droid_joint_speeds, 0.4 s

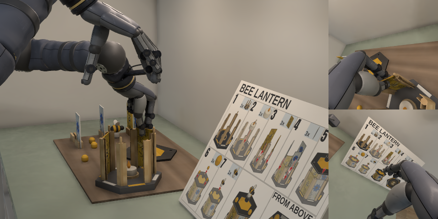R joints 76 52 -42 106 -117 101 -140, 554 -280 314, 0 0 -100, 100 0 0, 96, tips 15 -12 123, 21 106 124, 4 106 125, -13 107 122, -28 104 102. L joints 80 4 -80 63 38 -100 96, 669 45 125, 3 3 -100, -73 -69 -4, 0, tips 14 -39 125, 23 -51 126, 6 -54 125, -10 -43 56, -22 -42 51. Torso joints 636. Camera 386 -1223 470, 25 94 -22, 97 -26 -1

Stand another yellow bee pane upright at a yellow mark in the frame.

[0.00, 0.00, 0.00, 0.00, 0.00, 0.00, 0.00, 0.00, 0.000, 0.000, 0.000, 0.000, 0.000, 0.000, 0.000, 0.000, 0.000, 0.000, 0.000, 0.000, 0.000, 0.000, 0.000, -0.03, -0.01, -0.01, -0.02, -0.02, 0.03, 0.01, 0.99, -0.006, 0.038, 0.012, 0.003, -0.015, 0.006, -0.001, -0.018, 0.005, 0.000, 0.000, 0.000, 0.000, 0.000, 0.000, 0.000]
